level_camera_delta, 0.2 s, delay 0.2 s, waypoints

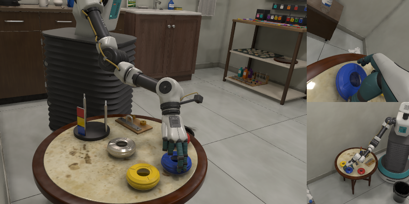R 107 486 729, 1 100 -2, 19 -3 -98, 96, tips 15 -12 123, 24 105 125, 6 106 126, -10 40 66, -21 40 59. Base. Camera 1030, 2 38 93, 100 -6 0

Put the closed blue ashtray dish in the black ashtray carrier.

R500478500499466509500t501500500i500501500m500500500r500500500l500500500 B500500500
